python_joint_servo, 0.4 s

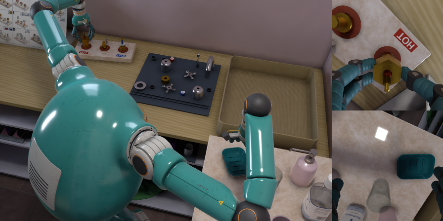R joints 10 94 42 127 -67 112 166, 303 -382 254, 0 1 -100, 50 87 0, 126, tips 0 -75 146, 12 74 147, -12 74 147. L joints 59 105 -67 63 -61 71 143, 372 707 86, 1 -1 -100, -99 14 -1, 32, tips 0 24 145, 12 -24 146, -12 -25 146. Torso joints 423. Base. Camera -335 -725 1187, 46 51 -73, 75 -66 1
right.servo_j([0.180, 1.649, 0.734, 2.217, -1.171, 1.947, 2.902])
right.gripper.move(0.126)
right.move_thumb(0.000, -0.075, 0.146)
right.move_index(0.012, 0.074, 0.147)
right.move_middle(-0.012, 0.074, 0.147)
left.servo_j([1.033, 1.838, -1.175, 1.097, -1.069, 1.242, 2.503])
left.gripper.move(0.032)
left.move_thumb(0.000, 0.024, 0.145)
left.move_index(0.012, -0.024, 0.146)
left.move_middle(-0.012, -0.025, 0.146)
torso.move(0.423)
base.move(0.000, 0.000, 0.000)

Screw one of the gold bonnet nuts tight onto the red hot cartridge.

left.servo_j([1.019, 1.826, -1.181, 1.094, -1.062, 1.219, 2.500])
left.gripper.move(0.017)
left.move_thumb(0.000, 0.006, 0.138)
left.move_index(0.012, -0.009, 0.142)
left.move_middle(-0.012, -0.010, 0.142)
